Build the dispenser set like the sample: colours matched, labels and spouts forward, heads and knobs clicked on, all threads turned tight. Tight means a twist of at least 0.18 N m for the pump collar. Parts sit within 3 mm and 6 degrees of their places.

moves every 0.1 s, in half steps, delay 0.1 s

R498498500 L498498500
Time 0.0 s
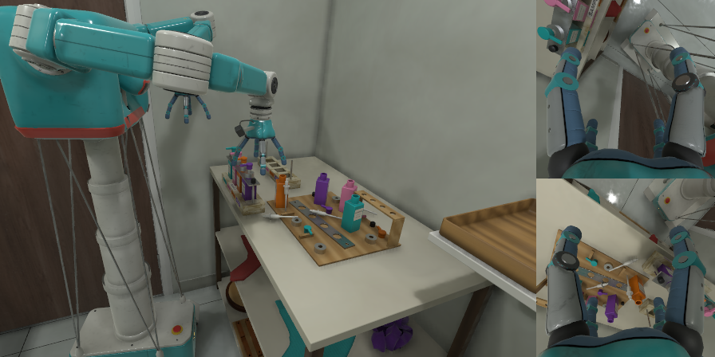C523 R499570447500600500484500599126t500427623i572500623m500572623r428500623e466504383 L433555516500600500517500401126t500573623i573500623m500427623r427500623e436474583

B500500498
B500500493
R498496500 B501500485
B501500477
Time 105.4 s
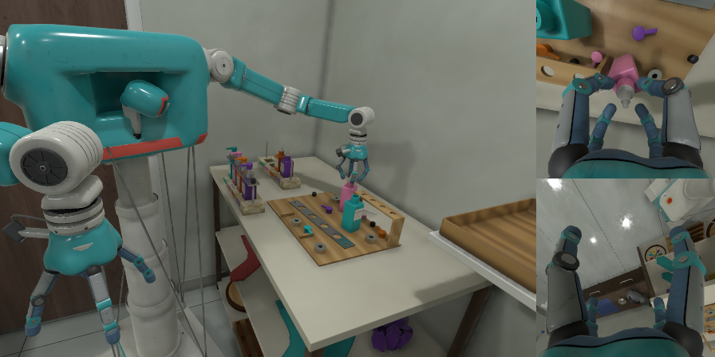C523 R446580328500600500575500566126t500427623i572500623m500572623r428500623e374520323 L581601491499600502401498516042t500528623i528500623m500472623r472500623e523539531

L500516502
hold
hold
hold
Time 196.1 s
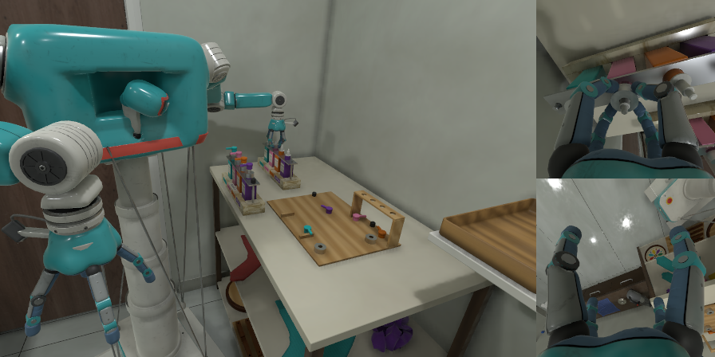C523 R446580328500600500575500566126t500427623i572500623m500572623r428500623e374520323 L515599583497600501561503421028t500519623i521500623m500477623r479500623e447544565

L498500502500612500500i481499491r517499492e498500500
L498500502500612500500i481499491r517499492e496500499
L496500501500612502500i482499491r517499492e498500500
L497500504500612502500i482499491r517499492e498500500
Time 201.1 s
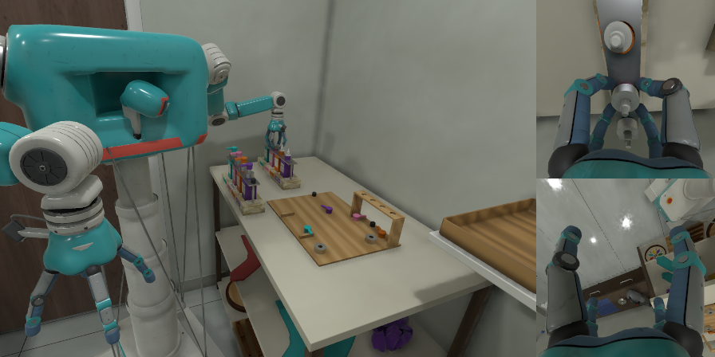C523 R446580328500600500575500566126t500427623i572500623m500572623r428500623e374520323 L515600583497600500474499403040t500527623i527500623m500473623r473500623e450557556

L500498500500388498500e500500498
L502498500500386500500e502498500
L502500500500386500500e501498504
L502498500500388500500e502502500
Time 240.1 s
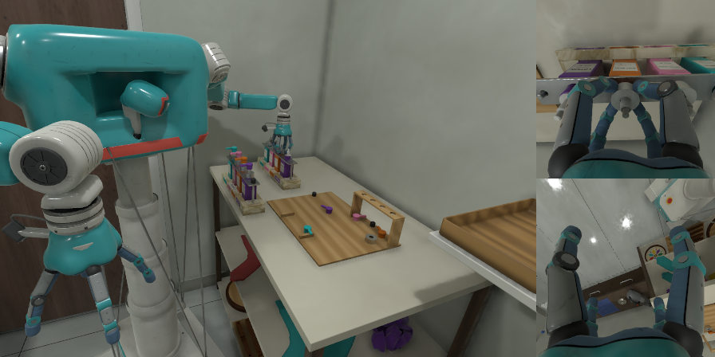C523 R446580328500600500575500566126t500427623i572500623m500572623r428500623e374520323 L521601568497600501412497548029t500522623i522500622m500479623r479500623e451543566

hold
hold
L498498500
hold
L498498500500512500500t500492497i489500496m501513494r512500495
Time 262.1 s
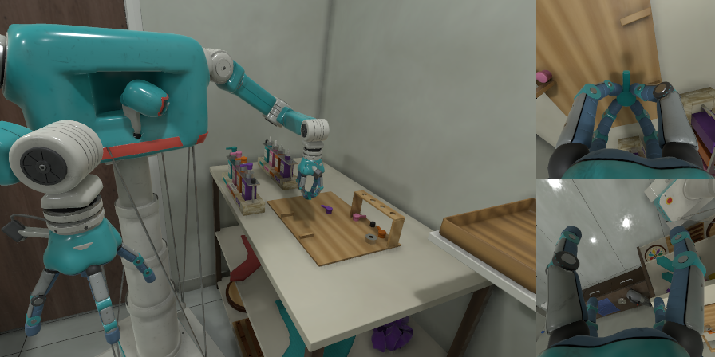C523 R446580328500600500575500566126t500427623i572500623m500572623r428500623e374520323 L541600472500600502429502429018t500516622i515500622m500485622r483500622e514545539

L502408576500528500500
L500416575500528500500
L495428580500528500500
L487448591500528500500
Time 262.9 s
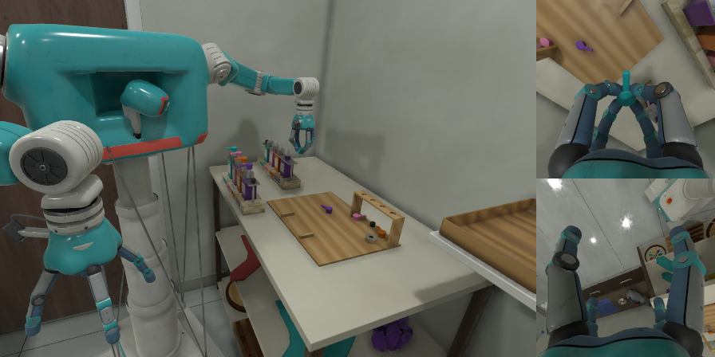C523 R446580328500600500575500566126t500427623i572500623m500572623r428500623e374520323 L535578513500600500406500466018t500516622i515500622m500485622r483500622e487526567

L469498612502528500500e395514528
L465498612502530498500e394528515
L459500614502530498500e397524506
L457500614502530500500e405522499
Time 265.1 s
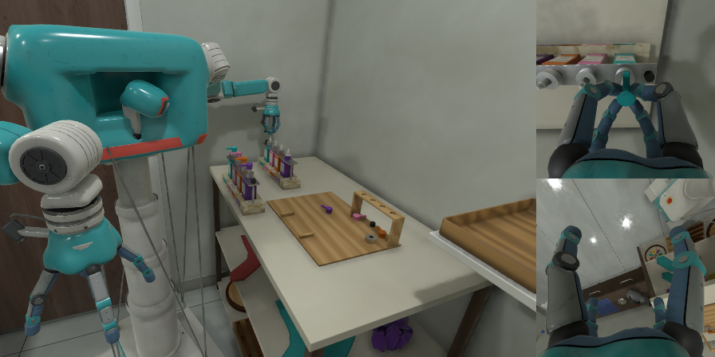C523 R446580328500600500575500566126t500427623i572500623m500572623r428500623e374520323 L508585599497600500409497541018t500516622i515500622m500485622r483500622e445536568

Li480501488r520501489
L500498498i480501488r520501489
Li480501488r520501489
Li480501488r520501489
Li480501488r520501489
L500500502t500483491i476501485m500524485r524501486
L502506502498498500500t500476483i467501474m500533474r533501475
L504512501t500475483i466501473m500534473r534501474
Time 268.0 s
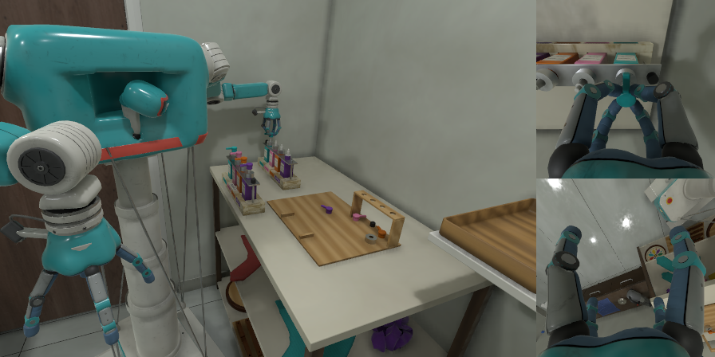C523 R446580328500600500575499566126t500427623i572500623m500572623r428500623e374520323 L509589599498600501408498540017t500515621i514500621m500485622r484500622e446538567

L498500500
L498492502
L500490502
L500488500
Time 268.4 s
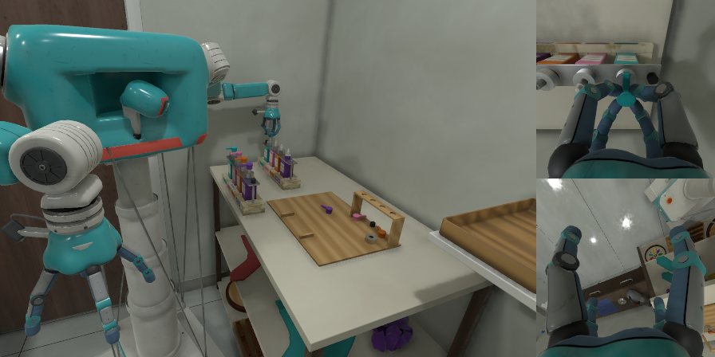C523 R446580328500600500575500566126t500427623i572500623m500572623r428500623e374520323 L509588599498600500408498540017t500516621i514500621m500485622r484500622e445537568

hold
hold
hold
L500502500498500502500
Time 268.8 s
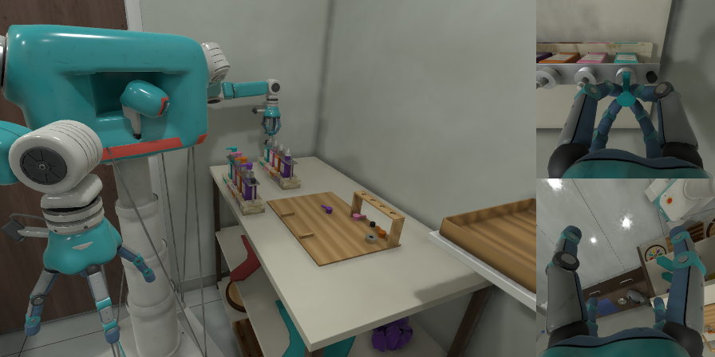C523 R446580328500600500575500566126t500427623i572500623m500572623r428500623e374520323 L509587599498600500408498540017t500516621i514500621m500485622r484500622e445537568

L498506500
L498510500500500502500
L498512500
L500512500
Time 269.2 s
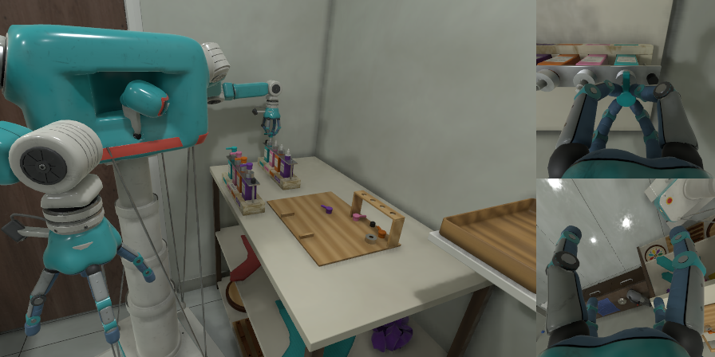C523 R446580328500600500575500566126t500427623i572500623m500572623r428500623e374520323 L509589599496600499408497540017t500516621i514500621m500485622r484500622e446537568

L500518500
L500524500
L500528500
L500530502
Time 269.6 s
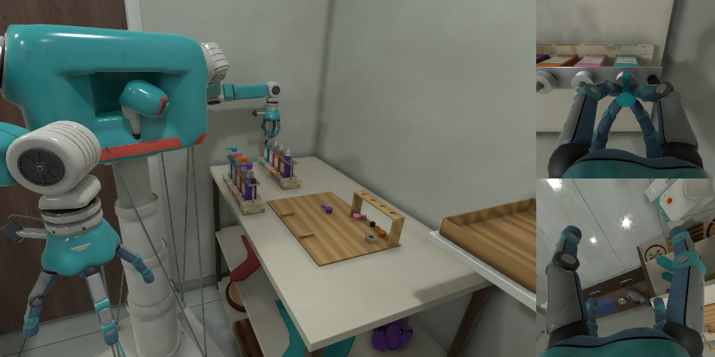C523 R446580328500600500575499566126t500427623i572500623m500572623r428500623e374520323 L509591599497600500408497540017t500516621i515500621m500485621r484500622e446538567

L500526502
L500522500
L500514502
L500506502
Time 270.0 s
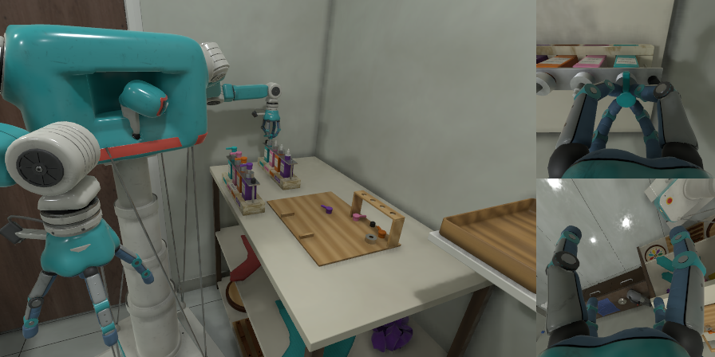C523 R446580328500600500575499566126t500427623i572500623m500572623r428500623e374520323 L509591599497600500408497540017t500516621i515500621m500485621r484500621e446538567

L500498500
L500498500
hold
L500498500
hold
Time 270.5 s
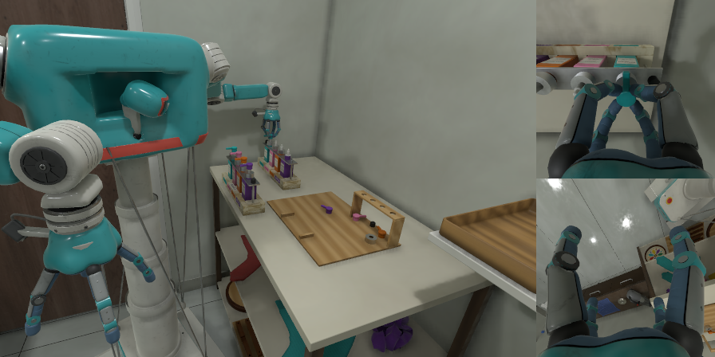C523 R446580328500600500575500566126t500427623i572500623m500572623r428500623e374520323 L509591599496600499408497540017t500516621i515500621m500485621r484500622e446538567

Lt500481489i472500482m500527482r528500482
Lt500493497i489500495m500510495r511500495
Lt500501500i501500500m500499500r499500500
Lt500502500i502500500m500498500r498500500
Lt500503500i503500500m500497500r497500500
Lt500504500i503500500m500497500r497500500
Lt500510500i511500500m500489500r490500500
Lt500508501m500490501r491500501
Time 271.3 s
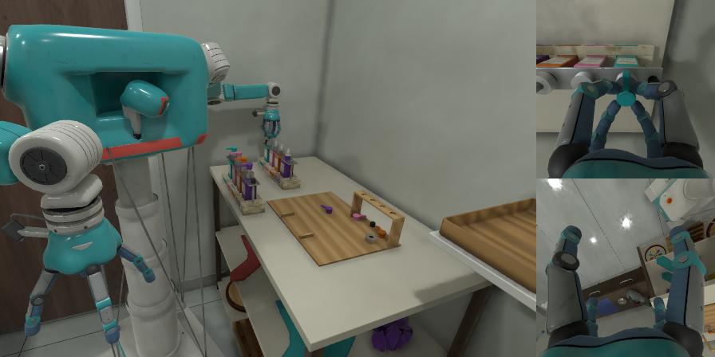C523 R446580328500600500575500566126t500427623i572500623m500572623r428500623e374520323 L509591599496600499408497540029t500522622i520500622m500480622r479500622e446538567

L500496500t500506501i508500501
L500488500i504500501
L500476498
L504460487t500501500i501500500
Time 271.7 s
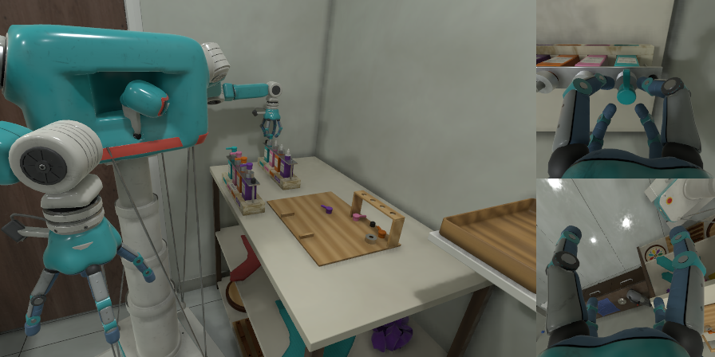C523 R446580328500600500575500566126t500427623i572500623m500572623r428500623e374520323 L509589599496600499408497540042t500528623i528500623m500472623r472500623e446537568

L510452469
L519460440
L528472414e505516493
L533480394
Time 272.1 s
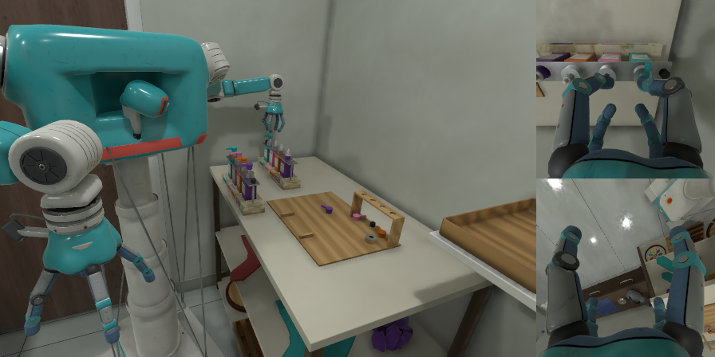C523 R446580328500600500575500566126t500427623i572500623m500572623r428500623e374520323 L513581586496600500408497540043t500529623i528500623m500472623r472500623e446537568

L537486387500502500500
L537488387
L535490388
L536494391498500500500e549508501
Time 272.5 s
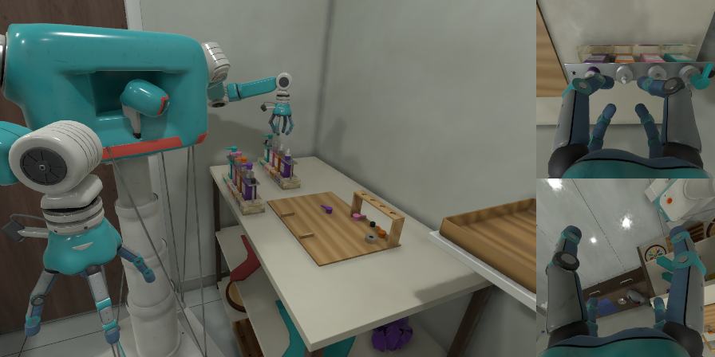C523 R446580328500600500575500566126t500427623i572500623m500572623r428500623e374520323 L522578561497600501409497541043t500529623i528500623m500472623r472500623e453541567

L536496391e554494506
L535496388e564482508
L535498388498502500500e575486499
L537498389e584482497
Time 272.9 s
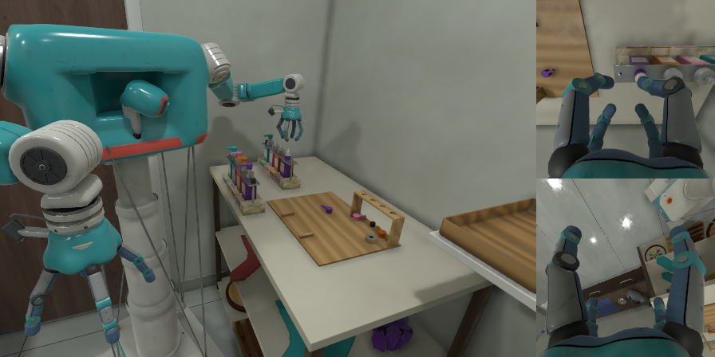C523 R446580328500600500575500566126t500427623i572500623m500572623r428500623e374520323 L530578537497600501409497542043t500529623i528500623m500472623r472500623e468539567

L537496389e595468493
L535498388e599470483
L535498388e603472472
L534500392e604468462
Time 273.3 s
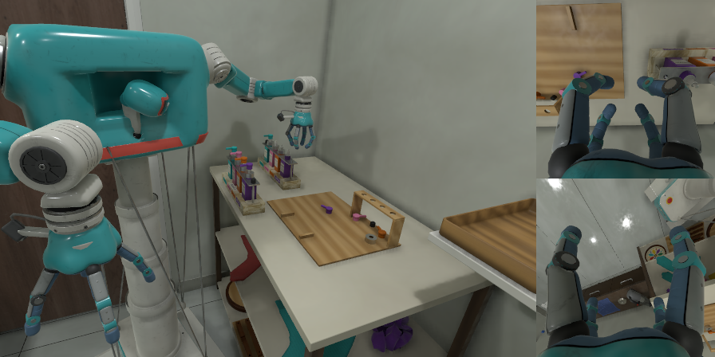C523 R446580328500600500576500566126t500427623i572500623m500572623r428500623e373520323 L538578512498600502409497542043t500529623i528500623m500472623r472500623e490532564

L533508396498502502500e598478453
L532526400e586502442
L529542406e573524434
L529558410e562540430
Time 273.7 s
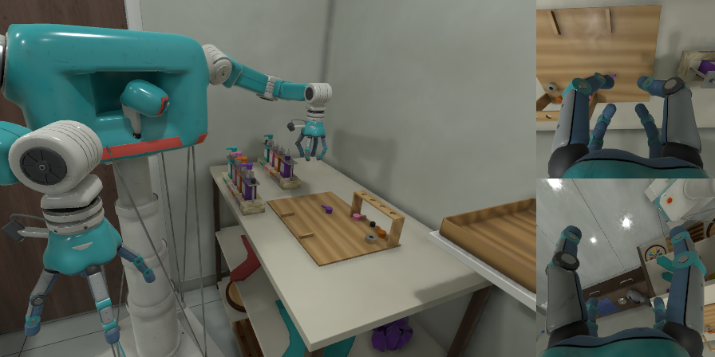C523 R446580328500600500575500566126t500427623i572500623m500572623r428500623e373520323 L546584490497600502409497542043t500529623i528500623m500472623r472500623e510531551

L529570410e548556425
L529572410e539564418
L526570415
L521568429
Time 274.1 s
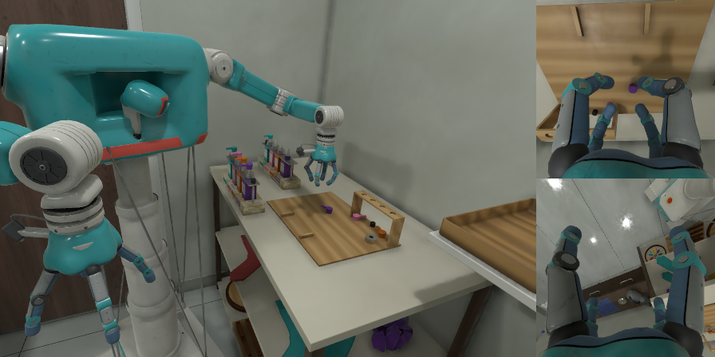C523 R446580328500600500575500566126t500427623i572500623m500572623r428500623e373520323 L552600471498600502410497543043t500529623i528500623m500472623r472500623e519544534

L516562444
L510546469500500498500
L504528489
L500512498
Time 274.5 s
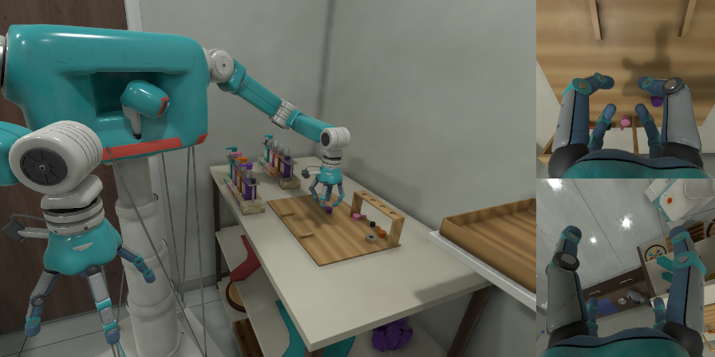C523 R446580328500600500576500566126t500427623i572500623m500572623r428500623e373520323 L555611463498600502410497543043t500529623i528500623m500472623r472500623e520551524

hold
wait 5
L498496502
hold
hold
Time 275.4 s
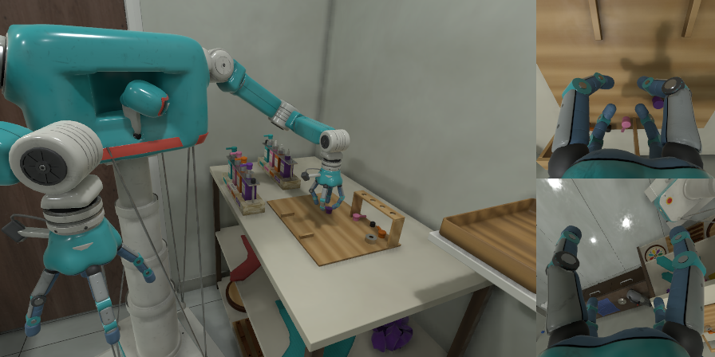C523 R446580328500600500575500566126t500427623i572500623m500572623r428500623e374520323 L555611463498600502410498543043t500529623i528500623m500472623r472500623e520551524

hold
Lt500504501i504500501m500495501r495500501
Lt500525503i525500503m500475503r475500503
Lt500553495i553500495m500446495r446500495
Lt500565481i568500479m500432479r433500479
Lt500553474i557500472m500443472r444500472
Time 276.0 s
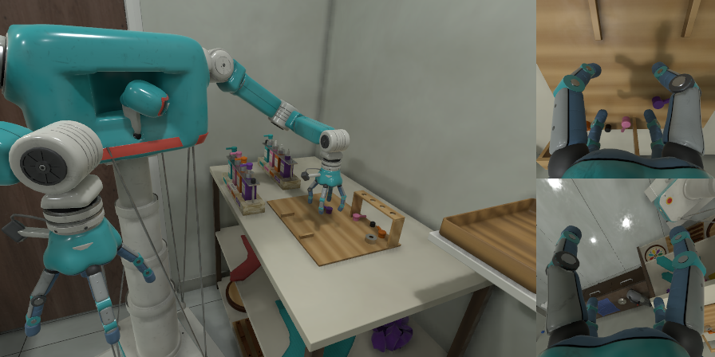C523 R446580328500600500575500566126t500427623i572500623m500572623r428500623e374520323 L555611463498600502410498543126t500575622i572500623m500428623r428500623e520551524

Lt500530478
hold
Lt500504495r495500494
hold
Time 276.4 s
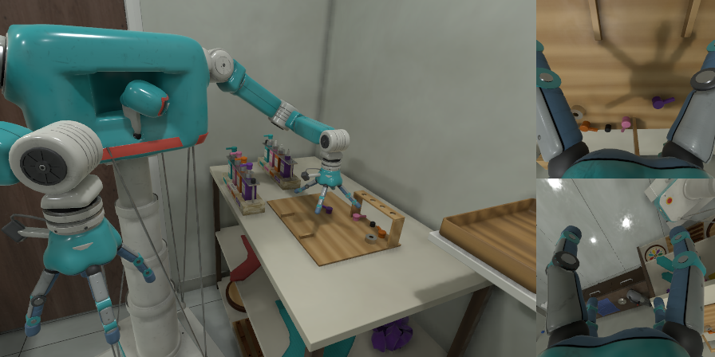C523 R446580328500600500575500566126t500427623i572500623m500572623r428500623e374520323 L555611463498600502410498543126t500604600i604500600m500396600r398500603e520551524

L500500502500504500500
L500504502500512500500
L502508502498522502500
L502512502498530502500
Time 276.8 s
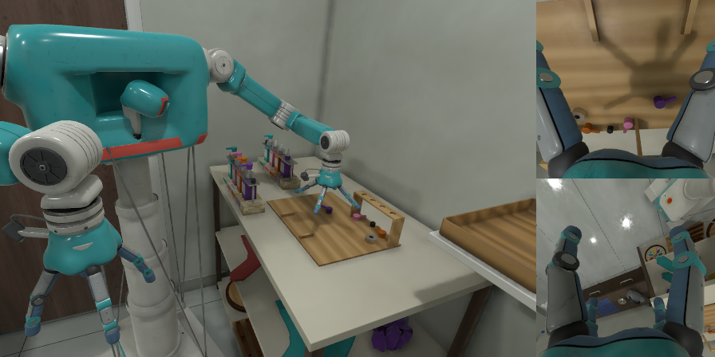C523 R446580328500600500575500566126t500427623i572500623m500572623r428500623e374520323 L555613463498600502414497551126t500604600i604500600m500396600r396500601e520551524

L501514504498534502500
L504516503498536502500
L504516503498538502500
L502516502498538502500
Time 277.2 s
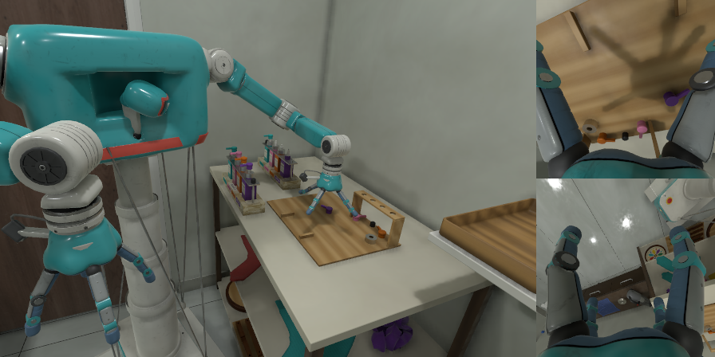C523 R446580328500600500575500566126t500427623i572500623m500572623r428500623e374520323 L556617464496600501431497573126t500604600i604500600m500396600r396500601e521550524

L501516504498536502500
L503516505498536502500
L502516502498536502500
L502518502498534500500
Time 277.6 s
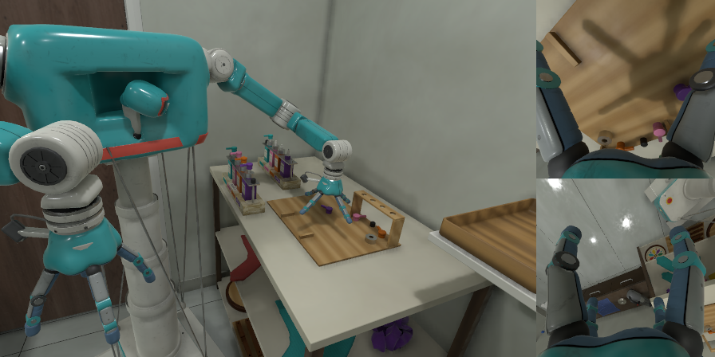C523 R446580328500600500575500566126t500427623i572500623m500572623r428500623e374520323 L556621464494600500454497589126t500604600i604500600m500396600r396500600e521550523

L505520505498526500500
L509526506500516500500
L519522508
L530510512500502500500
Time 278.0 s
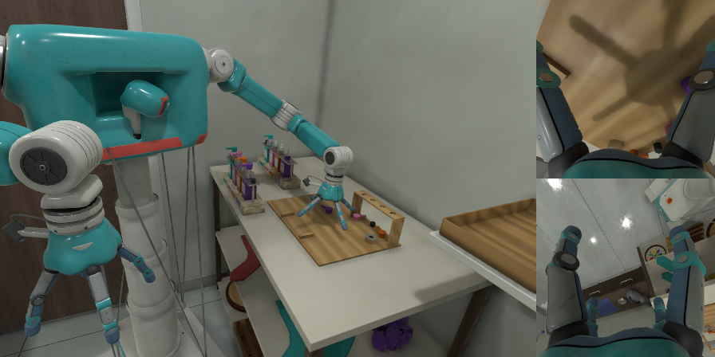C523 R446580328500600500575500566126t500427623i572500623m500572623r428500623e374520323 L559626465493600501467497594126t500604600i604500600m500396600r396500600e522551521

L532504512
L521508510
L506512503
L500512502
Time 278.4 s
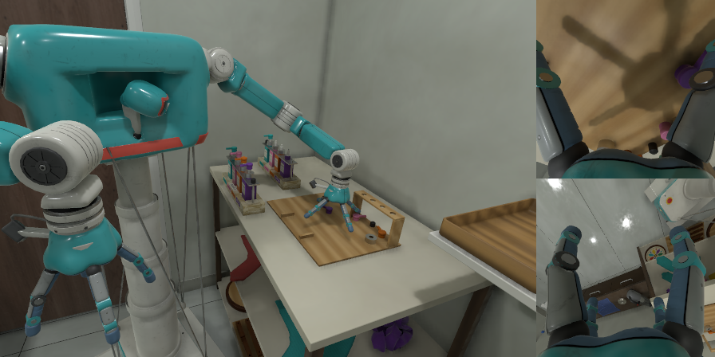C523 R446580328500600500575500566126t500427623i572500623m500572623r428500623e374520323 L563629467493600501467497594126t500604600i604500600m500396600r396500600e522552519

L496508501
L488502500
L478500498
L472500497
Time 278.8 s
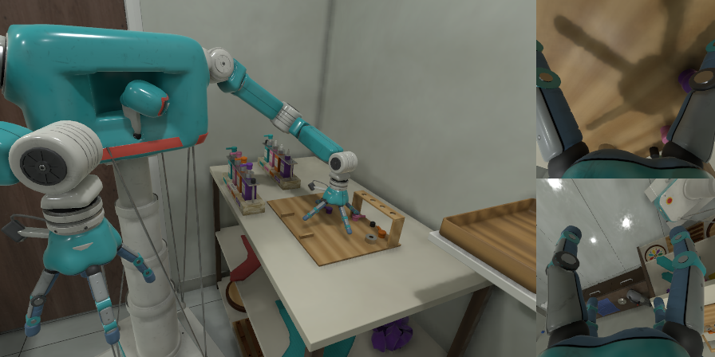C523 R446580328500600500575500566126t500427623i572500623m500572623r428500623e374520323 L561630467494600501467497594126t500604600i604500600m500396600r396500600e521552520

L468500496
L468498496r498500498
L468498496
L468498496r498500497
